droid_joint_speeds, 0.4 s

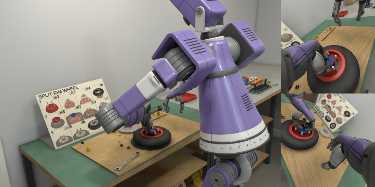R joints 59 70 -79 130 31 -48 46, 355 -176 123, 0 0 -100, 87 49 0, 59, tips 15 10 124, 21 84 125, 4 84 125, -13 84 121. L joints 55 41 -81 112 31 -45 48, 357 3 56, -14 -20 -97, -81 58 -1, 1, tips 18 -35 105, 18 -58 107, 6 -44 75, -10 -40 66. Torso joints 516. Base. Camera -591 967 709, 69 -65 -31, -70 -71 -5

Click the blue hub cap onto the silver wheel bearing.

[0.01, 0.00, 0.00, 0.00, 0.01, 0.00, 0.00, 0.39, 0.000, 0.000, 0.000, 0.000, 0.000, 0.000, 0.000, 0.000, 0.000, 0.000, 0.000, 0.000, -0.03, -0.02, -0.01, -0.06, -0.02, 0.04, -0.01, 0.96, -0.001, 0.002, 0.003, -0.002, -0.002, 0.002, 0.000, 0.000, 0.000, 0.000, 0.000, 0.000, -0.001, 0.000, 0.000, 0.000]
